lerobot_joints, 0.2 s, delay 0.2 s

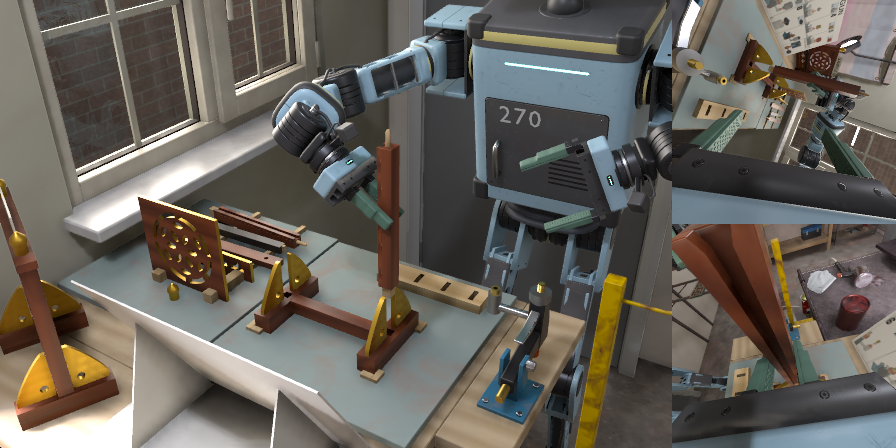R joints 96 23 -71 52 -54 74 -65, 619 -72 289, 0 82 -57, 100 -1 -1, 26. L joints 75 59 -56 118 -81 41 -107, 473 124 309, 37 -84 -41, 16 -37 91, 110. Torso joints 502. Base. Camera 1465 418 824, -71 -50 -49, -56 83 -5
{"right_j1.pos": 95.9, "right_j2.pos": 23.2, "right_j3.pos": -71.5, "right_j4.pos": 52.3, "right_j5.pos": -54.5, "right_j6.pos": 73.8, "right_j7.pos": -65.4, "right_grip.pos": 23, "left_j1.pos": 75.4, "left_j2.pos": 58.5, "left_j3.pos": -56.5, "left_j4.pos": 118.1, "left_j5.pos": -80.8, "left_j6.pos": 41.3, "left_j7.pos": -106.9, "left_grip.pos": 100, "t1.pos": 501.8, "forward.pos": 0.0, "left.pos": 0.0, "turn_left.pos": 0.0}

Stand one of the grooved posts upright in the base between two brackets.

{"right_j1.pos": 93.4, "right_j2.pos": 23.5, "right_j3.pos": -71.6, "right_j4.pos": 53.0, "right_j5.pos": -55.0, "right_j6.pos": 72.4, "right_j7.pos": -67.1, "right_grip.pos": 0, "left_j1.pos": 75.4, "left_j2.pos": 58.5, "left_j3.pos": -56.5, "left_j4.pos": 118.1, "left_j5.pos": -80.9, "left_j6.pos": 41.3, "left_j7.pos": -106.9, "left_grip.pos": 100, "t1.pos": 501.8, "forward.pos": 0.0, "left.pos": 0.0, "turn_left.pos": 0.0}
